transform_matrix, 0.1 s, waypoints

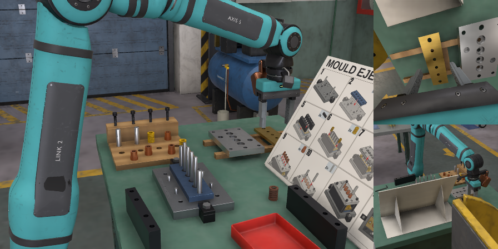R 690 192 66, 0 0 -100, -100 -1 0, 68. Camera 171 -744 431, 26 91 -34, 96 -27 -1
matrix: 0.015 -1.000 -0.002 0.690 -1.000 -0.015 -0.002 0.192 0.002 0.002 -1.000 0.066; gripper: 0.068

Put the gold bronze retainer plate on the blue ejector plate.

matrix: 0.007 -1.000 -0.003 0.690 -1.000 -0.007 -0.006 0.192 0.006 0.003 -1.000 0.049
